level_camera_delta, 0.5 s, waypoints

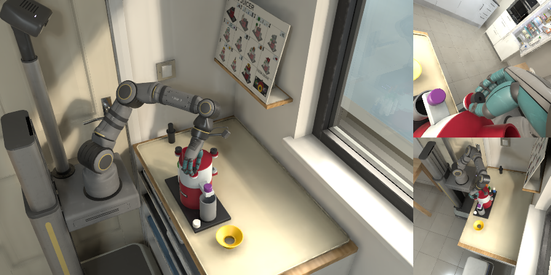R -47 939 1009, 0 100 0, -60 0 -80, 21, tips 13 23 105, 18 56 105, 3 57 106. Base. Camera 1177, 0 62 78, 100 0 0

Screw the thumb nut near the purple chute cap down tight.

R499499501500395500508t501497500i500504500m500503500 B500500500
